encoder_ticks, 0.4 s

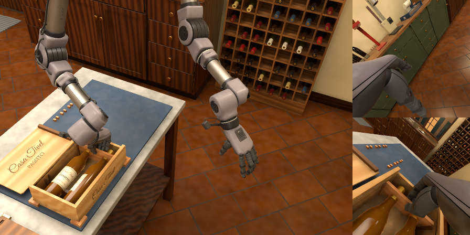R joints -14 16 93 46 -102 -124, 208 -298 85, -2 0 -100, -58 82 1, 5, tips 15 33 125, 21 54 126, 5 52 125, -11 49 122, -28 48 109. L joints 29 -13 50 160 43 -167, 617 15 160, 0 0 -100, -100 0 0, 96, tips 15 12 123, 26 -105 124, 5 -106 125, -16 -106 122, -40 -102 103. Torso joints 682. Base. Camera 1088 -697 1115, -55 50 -68, 64 77 5
1894,2226,3106,2569,889,640,5,15,33,125,21,54,126,5,52,125,-11,49,122,-28,48,109,2380,1895,2615,3873,2542,144,96,15,12,123,26,-105,124,5,-106,125,-16,-106,122,-40,-102,103,682,0,0,2048

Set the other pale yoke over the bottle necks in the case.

1890,2229,3120,2574,884,648,9,15,30,124,22,58,126,5,56,125,-11,53,122,-29,52,109,2380,1895,2615,3873,2542,144,96,15,12,123,26,-105,124,5,-106,125,-16,-106,122,-40,-102,103,682,0,0,2048
